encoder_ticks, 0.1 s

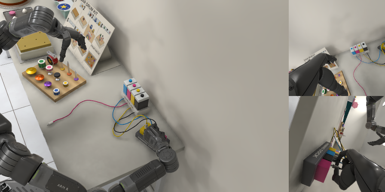R joints 53 60 -16 62 129 -77 -150, 620 -451 82, 90 30 -33, -30 95 5, 0, tips 18 36 106, 22 56 107, 7 45 63, -10 44 55, -22 42 50. L joints 130 -2 -59 71 69 -115 66, 500 -69 362, 0 0 -100, -100 0 0, 96, tips 15 12 123, 21 -106 124, 4 -106 125, -13 -107 122, -28 -104 102. Torso joints 140. Base. Camera -129 -888 1160, 57 40 -71, 64 -77 8
2649,2730,1871,2758,3519,1173,340,0,18,36,106,22,56,107,7,45,63,-10,44,55,-22,42,50,3531,2024,1376,2859,2828,736,2796,96,15,12,123,21,-106,124,4,-106,125,-13,-107,122,-28,-104,102,140,0,0,2048

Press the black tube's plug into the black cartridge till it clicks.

2644,2723,1873,2748,3517,1171,329,0,21,46,100,21,46,101,7,45,63,-10,44,55,-22,42,51,3531,2023,1375,2857,2828,737,2795,96,15,12,123,21,-106,124,4,-106,125,-13,-107,122,-28,-104,102,140,0,0,2048
